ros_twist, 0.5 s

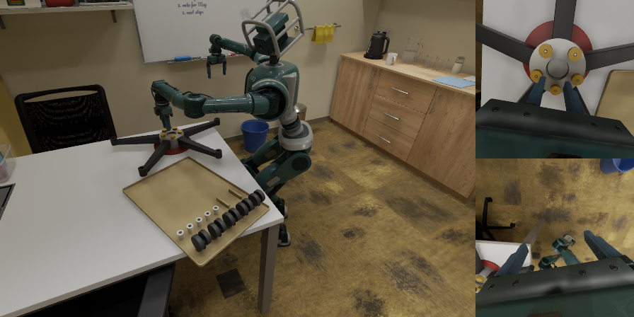R 368 -401 232, 1 0 -100, -70 -72 -1, 110. L 556 120 115, 1 0 -100, -62 78 -1, 36. Base. Camera 84 1297 733, 8 -83 -56, -100 -9 -1

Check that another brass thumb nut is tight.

right_twist: {linear: {x: 0.000, y: 0.000, z: 0.000}, angular: {x: 0.00, y: 0.00, z: 0.00}}
right_gripper: {position: 0.110}
left_twist: {linear: {x: -0.060, y: 0.057, z: -0.011}, angular: {x: 0.01, y: 0.02, z: 1.61}}
left_gripper: {position: 0.036}
cmd_vel: {linear: {x: 0.000, y: 0.000}, angular: {z: 0.000}}
